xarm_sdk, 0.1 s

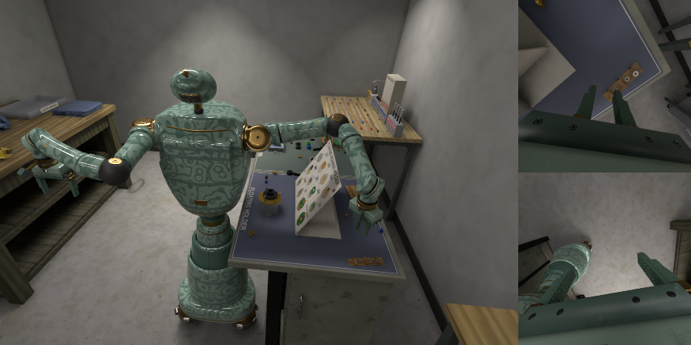R 320 -477 224, 0 0 -100, 0 -100 0, 110. L 267 658 121, -7 8 -99, 78 63 -1, 30. Base. Camera 1097 359 849, -85 -9 -52, -12 99 1
right.set_servo_cartesian([320.4, -476.7, 223.9, 180.0, 0.0, 0.0])
right.set_gripper_position(850)
left.set_servo_cartesian([266.7, 657.6, 121.0, -179.6, -5.9, 128.9])
left.set_gripper_position(231)
base.move(0.0, 0.0, 0.0)

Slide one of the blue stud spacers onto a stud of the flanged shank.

right.set_servo_cartesian([320.4, -476.8, 223.9, 180.0, 0.0, 0.0])
left.set_servo_cartesian([237.5, 682.2, 114.5, -179.9, -8.0, 120.4])
left.set_gripper_position(184)
base.move(0.1, 0.1, 0.0)
